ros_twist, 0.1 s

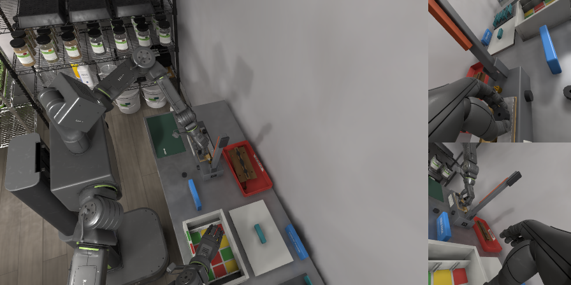R 366 -340 1041, 31 33 -89, 61 65 45, 81, tips 13 -11 103, 18 89 104, 3 89 105, -11 90 102, -24 88 86. L 484 91 934, -1 1 -100, -57 82 2, 16, tips 11 -27 104, 20 -54 105, 5 -57 105, -8 -35 47, -18 -35 43. Base. Camera 232 -575 1978, 26 54 -80, 93 -35 7

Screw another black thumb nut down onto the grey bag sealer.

right_twist: {linear: {x: -0.004, y: -0.003, z: 0.000}, angular: {x: 0.00, y: 0.00, z: 0.00}}
right_gripper: {position: 0.081}
right_thumb: {thumb_x: 0.000, thumb_y: 0.000, thumb_z: 0.000}
right_index: {index_x: 0.000, index_y: 0.000, index_z: 0.000}
right_middle: {middle_x: 0.000, middle_y: 0.000, middle_z: 0.000}
right_ring: {ring_x: 0.000, ring_y: 0.000, ring_z: 0.000}
right_little: {little_x: 0.000, little_y: 0.000, little_z: 0.000}
left_twist: {linear: {x: -0.004, y: 0.002, z: 0.002}, angular: {x: 0.01, y: 0.01, z: -0.94}}
left_gripper: {position: 0.001}
left_thumb: {thumb_x: 0.000, thumb_y: 0.000, thumb_z: 0.000}
left_index: {index_x: 0.000, index_y: 0.000, index_z: 0.000}
left_middle: {middle_x: 0.000, middle_y: 0.000, middle_z: 0.000}
left_ring: {ring_x: 0.000, ring_y: 0.000, ring_z: 0.000}
left_little: {little_x: 0.000, little_y: 0.000, little_z: 0.000}
cmd_vel: {linear: {x: 0.000, y: 0.000}, angular: {z: 0.00}}
